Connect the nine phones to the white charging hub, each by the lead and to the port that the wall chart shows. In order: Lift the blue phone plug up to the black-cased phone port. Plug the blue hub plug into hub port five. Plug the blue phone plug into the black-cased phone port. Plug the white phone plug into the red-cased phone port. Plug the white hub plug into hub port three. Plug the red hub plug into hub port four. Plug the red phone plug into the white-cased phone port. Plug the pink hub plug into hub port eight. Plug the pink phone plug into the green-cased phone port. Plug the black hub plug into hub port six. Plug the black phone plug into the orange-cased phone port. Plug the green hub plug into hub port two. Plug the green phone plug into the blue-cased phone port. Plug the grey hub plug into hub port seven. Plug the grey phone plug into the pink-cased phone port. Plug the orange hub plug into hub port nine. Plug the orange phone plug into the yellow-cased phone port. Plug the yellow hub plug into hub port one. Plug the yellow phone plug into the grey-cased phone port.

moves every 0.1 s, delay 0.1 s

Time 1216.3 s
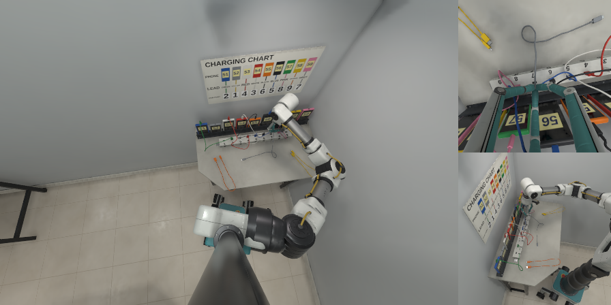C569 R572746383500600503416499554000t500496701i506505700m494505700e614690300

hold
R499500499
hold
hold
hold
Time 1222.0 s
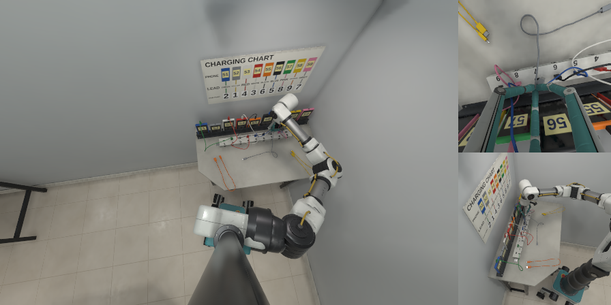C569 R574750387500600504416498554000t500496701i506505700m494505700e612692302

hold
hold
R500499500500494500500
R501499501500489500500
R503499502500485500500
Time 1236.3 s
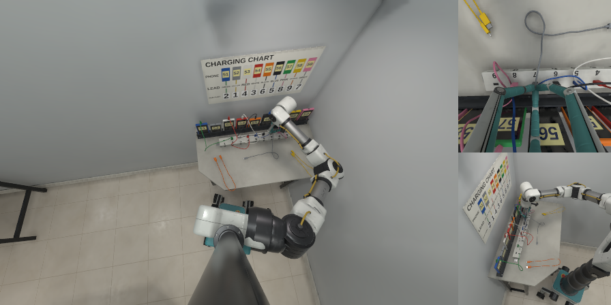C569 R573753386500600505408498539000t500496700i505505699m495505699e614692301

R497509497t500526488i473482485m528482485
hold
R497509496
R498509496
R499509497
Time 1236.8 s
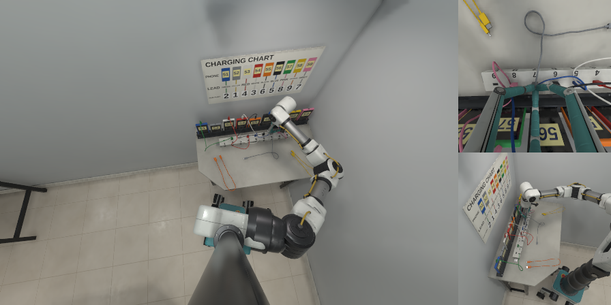C569 R573753386500600505408498539000t500496700i505505699m495505699e614692302

hold
R498510498
hold
R498510497
hold
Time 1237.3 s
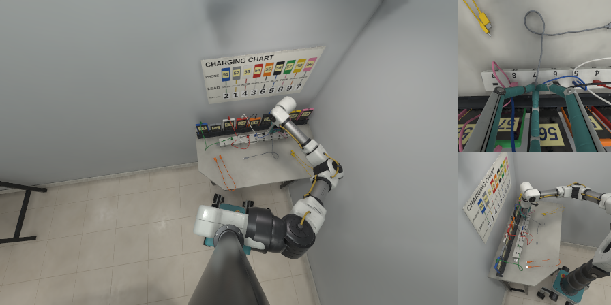C569 R573753386500600505408498539000t500496700i505505699m495505699e614692302

hold
hold
hold
hold
Rt500525489
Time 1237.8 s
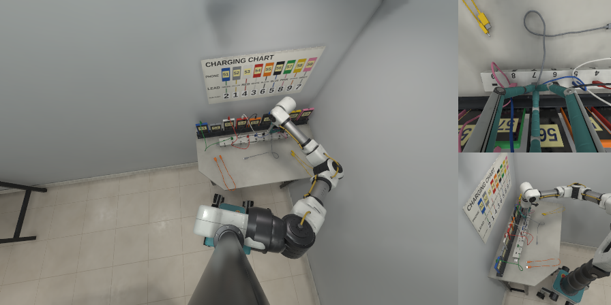C569 R573754386500600504408498539000t500497700i504506699m496506699e614692302

hold
R499509498499500500500
hold
Rt500530486i468478482m533478481
R499506497t500542476i453470467m547469466
R499503497t500546473i450468462m551467461
R499500498i450468462
R499499498t500544474m551467462
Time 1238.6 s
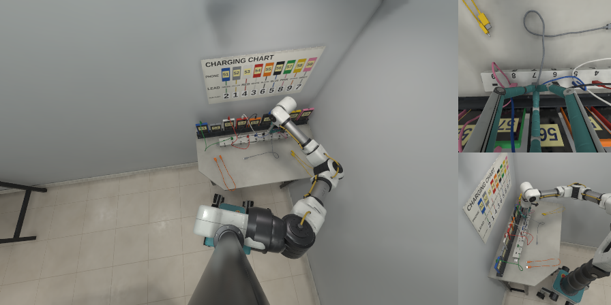C569 R573753386500600504408498539000t500498699i503505698m496506699e614692301

Rt500531483i463476476m538474475
Rt500505495i490491493m511490493
Rt500486500i511503500m490502500
Rt500484501i514507502m486505502
Rt500485502i515509503m483507503
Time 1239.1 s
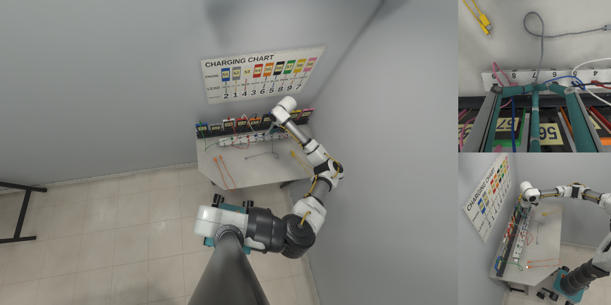C569 R572753385500600504408498539000t500492698i505503697m496504697e614692301

R499499499t500494501i507504502m492504502
Rt500500499i501500500m499501500
R498497499t500502500i498499500m502499500
R498494499
R498490500
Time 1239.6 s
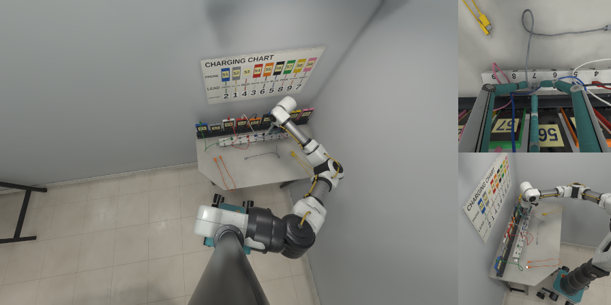C569 R572753385500600504408498539028t500480699i518510700m482510700e614692300

R499484500
R499479499
R500473497
R500470494
R500471493
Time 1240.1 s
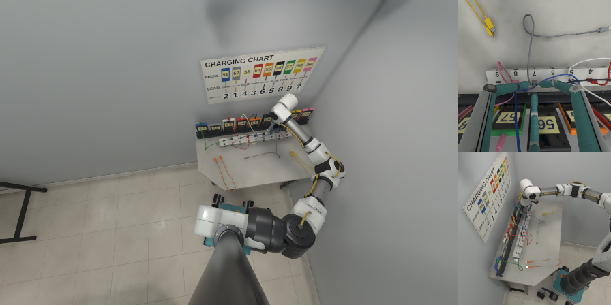C569 R572747384500600504408498539026t500480700i517510700m483510700e614689301

R499475493e508485500
R499483496e506487501
Re504492500
hold
R499499499
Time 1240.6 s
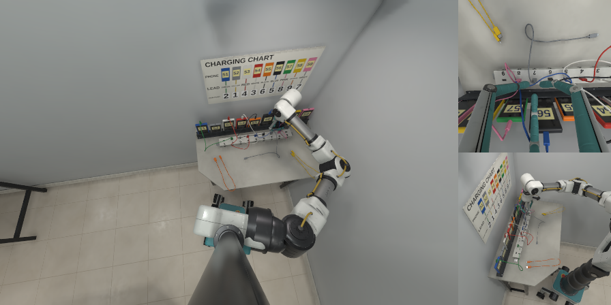C569 R572737383500600504408498539026t500480700i517510700m483510700e617684302

hold
R499499498500499500500t500504500i497498500m503498500
R498499493500494500500t500506498i494496498m507497498
R497499485500488501500t500515495i482489493m518490493
R495498473501478501500t500500501i500500501m501500500
R493498463502470501500t500495502i505503502m494503502
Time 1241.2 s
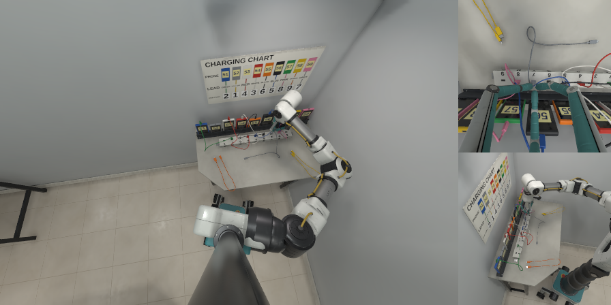C569 R572738380499600504405498531001t500492697i505502696m495503696e618684300

R491498454502462501500i508505503
R489499450502458501500
R485501453502456502500
R480505459501455502500
R474510467500456502500
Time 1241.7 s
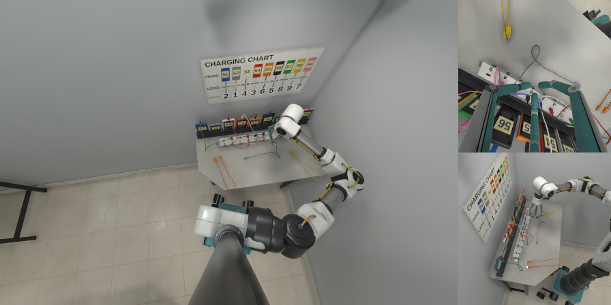C569 R568738361495600506404496474019t500484699i514508699m486508699e627684289

R469513475500457502500
R465516479500457503500
R463517480500457503500
R461518481500459503500
R460518483501464502500e490508510
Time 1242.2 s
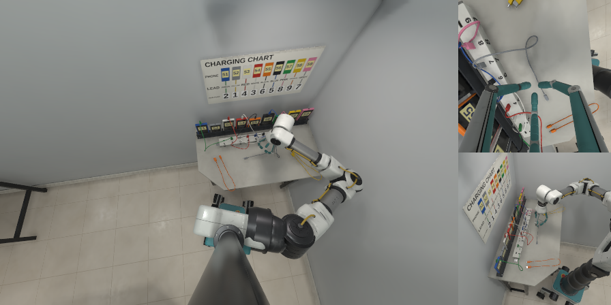C569 R554744350489599500440494420019t500484699i514508699m486508699e627687287

R458519486501472501500
R457519490501481500500
R457519492501488499500
R460517494501492498500
R468514495500494498500
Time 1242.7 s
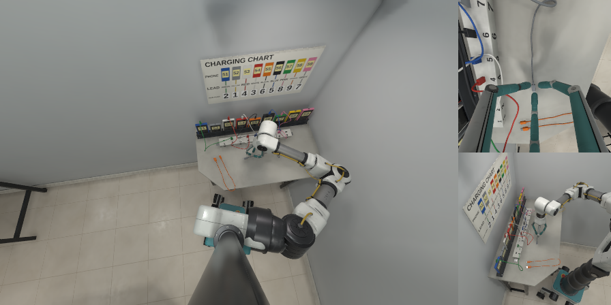C569 R536753345489599497471494405019t500484699i514508699m486508699e619692294

R476510496500496499500
R487505498
hold
R498500499
hold
hold
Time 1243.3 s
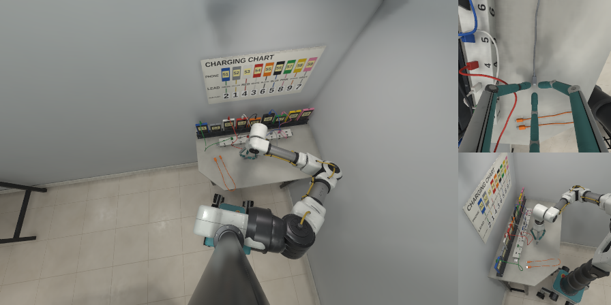C569 R529756344490599497475495403019t500484699i514508699m486508699e613696299

R499507499500499500500
R498516499
R498524499501498500500
R498526499501498500500
R498522499
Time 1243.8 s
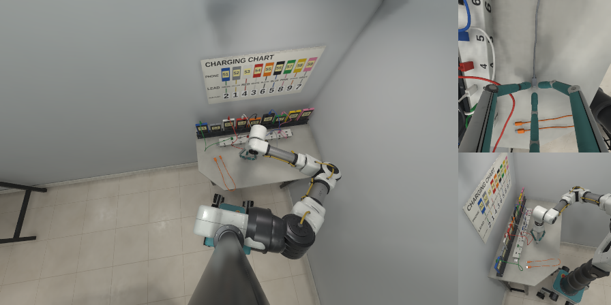C569 R529761344490599497476494403019t500484699i514508699m486508699e613698298

R499516499
R499509500
R499505499
R499503499m500500501
hold
